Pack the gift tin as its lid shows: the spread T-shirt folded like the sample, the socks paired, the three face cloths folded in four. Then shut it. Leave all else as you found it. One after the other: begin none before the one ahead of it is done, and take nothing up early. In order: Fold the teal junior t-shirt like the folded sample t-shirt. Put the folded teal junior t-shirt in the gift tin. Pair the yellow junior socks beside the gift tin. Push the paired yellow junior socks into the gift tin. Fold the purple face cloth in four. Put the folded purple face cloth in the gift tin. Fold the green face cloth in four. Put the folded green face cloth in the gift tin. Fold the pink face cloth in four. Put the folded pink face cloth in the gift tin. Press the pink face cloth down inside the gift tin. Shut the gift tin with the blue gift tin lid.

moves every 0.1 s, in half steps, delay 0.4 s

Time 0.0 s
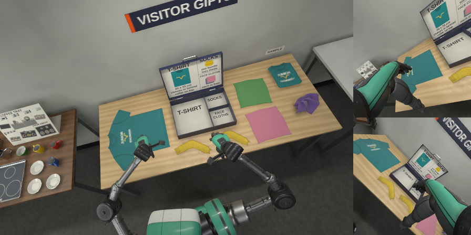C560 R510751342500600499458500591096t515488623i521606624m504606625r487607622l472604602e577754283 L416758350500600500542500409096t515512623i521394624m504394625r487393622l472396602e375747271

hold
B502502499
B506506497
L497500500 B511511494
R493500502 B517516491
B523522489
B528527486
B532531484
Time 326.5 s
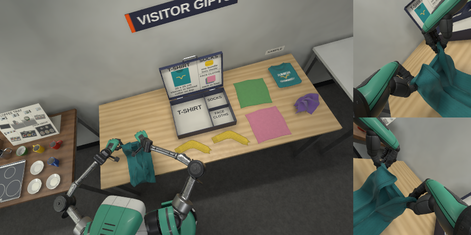C560 R381819386484597520439475575000t516538625i523552626m506552627r487547622l472549609e481775320 L344819378506597524477525406001t515463625i521448626m504447627r487453622l473451609e281793279

R493498533 L492498532 B483499500
R492500535 L490500534500500500500 B482499500
R493498533 L492498535 B482500500
R494498532 L493498533 B482500500
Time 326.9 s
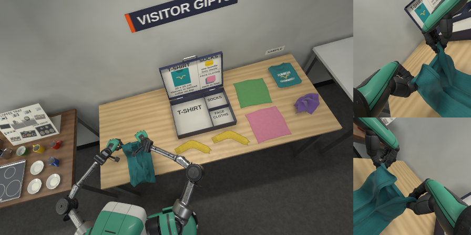C560 R381818385484597520439475575000t516538625i523552626m506552627r487547622l472549609e478776315 L345818377506597525478526406001t515463625i521448626m504447627r487453622l473451609e286793276

R492496532e477498509 L492498532e516494516 B483500500
R493500533 L492500532e516492516 B483500500
R495500535 L492498532 B483500500
R494498532 L493498530 B483500500
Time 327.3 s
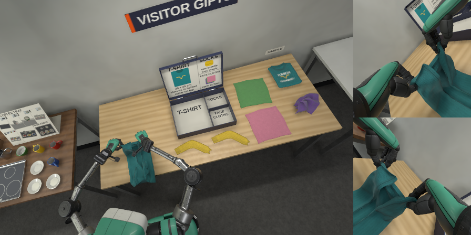C560 R381818385484597520439475575000t516538625i523552626m506552627r487547622l472549609e475777310 L345818377506597525477526406001t515463625i521448626m504447627r487453622l473451609e291794272

R494498529 L494498529 B484500500
R493498528 L493498530 B484500500
R493500530 L493498530 B485500500
R494502529 L493500528 B485500500
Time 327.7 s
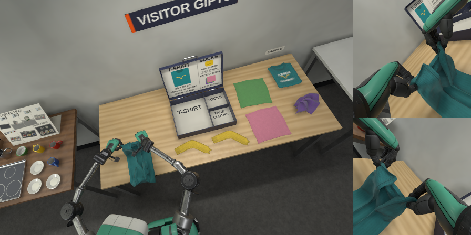C560 R381818385484597520439475575000t516538625i523552626m506552627r487547622l472549609e472778305 L345818377506597525477526406001t515463625i521448626m504447627r487453622l473451609e297793269

R494498526 L494498526 B486500500
R495500525 L495498525 B486500500
R496498523 L494498523 B487500500
R496500523 L494500523 B488500500
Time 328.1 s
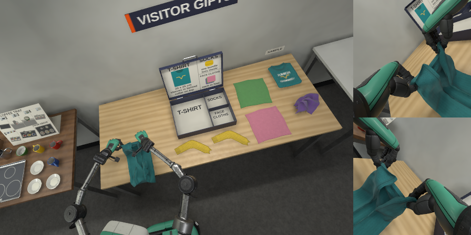C560 R381818385484597520439475575000t516538625i523552626m506552627r487547622l472549609e467780301 L345818377506597525477526406001t515463625i521448626m504447627r487453622l473451609e303793266

R496498523 L495498522 B489500500
R496500520 L495498519 B490500500
R496500517 L496498517 B490500500
R497498516 L496498517 B491500500
